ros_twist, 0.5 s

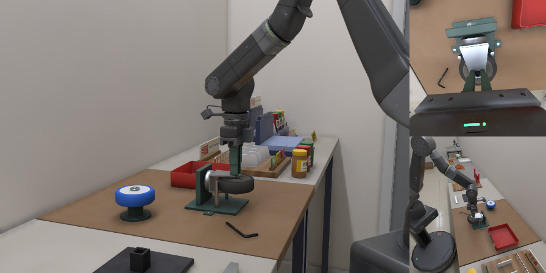R 552 147 106, -1 0 -100, 63 -77 -1, 12. Base. Camera -367 689 375, 88 -43 -17, -44 -90 -1

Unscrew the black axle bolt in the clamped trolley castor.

twist: {linear: {x: -0.001, y: 0.001, z: 0.000}, angular: {x: 0.00, y: 0.01, z: 1.93}}
gripper: {position: 0.000}
cmd_vel: {linear: {x: 0.000, y: 0.000}, angular: {z: 0.000}}
